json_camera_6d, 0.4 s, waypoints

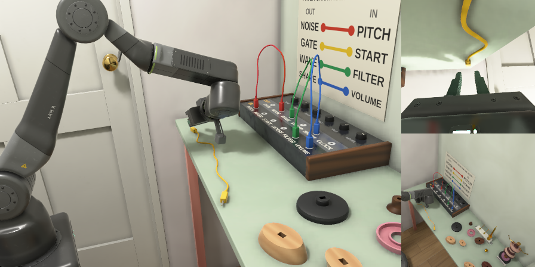R -14 -39 1040, -34 20 92, -89 25 -38, 28. Base. Camera 401, -8 -92 -38
{"arm": {"position": [-0.014, -0.039, 1.040], "rotation": [0.311, 0.946, -0.097, -0.889, 0.253, -0.382], "gripper": 0.028}, "base": [0.000, 0.000, 0.000]}

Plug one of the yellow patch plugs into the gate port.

{"arm": {"position": [-0.021, -0.018, 1.064], "rotation": [0.294, 0.951, -0.094, -0.892, 0.238, -0.385], "gripper": 0.028}, "base": [0.000, 0.000, 0.000]}
